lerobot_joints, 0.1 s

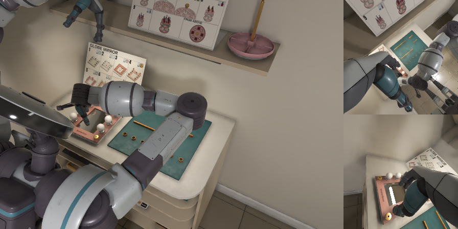R joints 127 17 -88 126 61 -73 67, 506 213 159, 1 0 -100, 68 74 1, 72, tips 21 12 153, 34 104 155, 9 105 154. L joints 162 39 -88 82 132 -115 45, 574 154 589, -67 0 -74, -71 27 65, 119, tips 21 14 152, 30 -130 154, 6 -130 154. Torso joints 358. Base. Camera -89 -512 1017, 65 28 -70, 42 -91 3
{"right_j1.pos": 126.8, "right_j2.pos": 16.9, "right_j3.pos": -88.3, "right_j4.pos": 126.2, "right_j5.pos": 60.8, "right_j6.pos": -73.4, "right_j7.pos": 67.1, "right_grip.pos": 61, "right_thumb_x.pos": 21.0, "right_thumb_y.pos": 11.9, "right_thumb_z.pos": 152.9, "right_index_x.pos": 33.8, "right_index_y.pos": 104.4, "right_index_z.pos": 154.6, "right_middle_x.pos": 8.7, "right_middle_y.pos": 104.6, "right_middle_z.pos": 154.0, "left_j1.pos": 162.2, "left_j2.pos": 38.9, "left_j3.pos": -88.4, "left_j4.pos": 82.5, "left_j5.pos": 132.2, "left_j6.pos": -114.9, "left_j7.pos": 45.4, "left_grip.pos": 100, "left_thumb_x.pos": 21.4, "left_thumb_y.pos": 13.6, "left_thumb_z.pos": 151.9, "left_index_x.pos": 29.9, "left_index_y.pos": -129.6, "left_index_z.pos": 153.6, "left_middle_x.pos": 5.8, "left_middle_y.pos": -130.2, "left_middle_z.pos": 154.5, "t1.pos": 358.2, "forward.pos": 0.0, "left.pos": 0.0, "turn_left.pos": 0.0}

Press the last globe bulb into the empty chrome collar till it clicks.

{"right_j1.pos": 128.1, "right_j2.pos": 11.9, "right_j3.pos": -86.5, "right_j4.pos": 125.1, "right_j5.pos": 62.2, "right_j6.pos": -76.4, "right_j7.pos": 70.0, "right_grip.pos": 77, "right_thumb_x.pos": 21.0, "right_thumb_y.pos": 0.9, "right_thumb_z.pos": 153.0, "right_index_x.pos": 33.8, "right_index_y.pos": 114.4, "right_index_z.pos": 154.6, "right_middle_x.pos": 8.7, "right_middle_y.pos": 115.6, "right_middle_z.pos": 154.0, "left_j1.pos": 162.2, "left_j2.pos": 38.9, "left_j3.pos": -88.4, "left_j4.pos": 82.5, "left_j5.pos": 132.2, "left_j6.pos": -114.8, "left_j7.pos": 45.4, "left_grip.pos": 100, "left_thumb_x.pos": 21.4, "left_thumb_y.pos": 13.5, "left_thumb_z.pos": 151.9, "left_index_x.pos": 29.9, "left_index_y.pos": -129.6, "left_index_z.pos": 153.6, "left_middle_x.pos": 5.8, "left_middle_y.pos": -130.1, "left_middle_z.pos": 154.5, "t1.pos": 357.7, "forward.pos": 0.1, "left.pos": -0.2, "turn_left.pos": 0.0}
